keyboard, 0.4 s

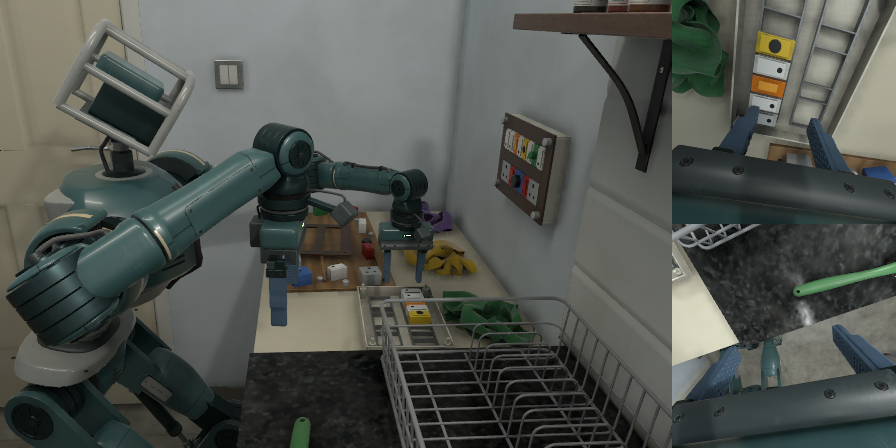R -64 368 678, 0 100 0, -6 0 -100, 110. L 156 530 1068, 0 100 0, -100 0 -4, 58. Base. Camera 617, 1 36 93, 100 -2 0

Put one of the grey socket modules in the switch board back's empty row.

L> a90 r3 w68 q2
